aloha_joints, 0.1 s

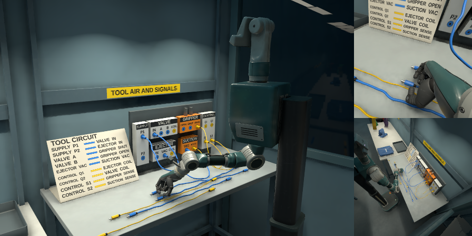R joints 13 17 -51 100 -1 -62 82, 458 79 17, 1 48 -88, 96 -25 -12, 14, tips 17 26 106, 17 68 108, 6 43 74, -10 40 66, -22 39 59. Torso joints 852. Base. Camera -340 1050 661, 58 -79 -21, -81 -59 1
[0.231, 0.292, -0.896, 1.750, -0.012, -1.080, 1.434, 0.15, 0.017, 0.026, 0.106, 0.017, 0.068, 0.108, 0.006, 0.043, 0.074, -0.010, 0.040, 0.066, -0.022, 0.039, 0.059, 0.852, 0.000, 0.000, 0.000]

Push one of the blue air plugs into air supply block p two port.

[0.224, 0.281, -0.899, 1.714, -0.029, -1.049, 1.439, 0.15, 0.017, 0.026, 0.106, 0.017, 0.068, 0.108, 0.006, 0.043, 0.074, -0.010, 0.040, 0.066, -0.021, 0.039, 0.059, 0.852, 0.000, 0.000, 0.000]
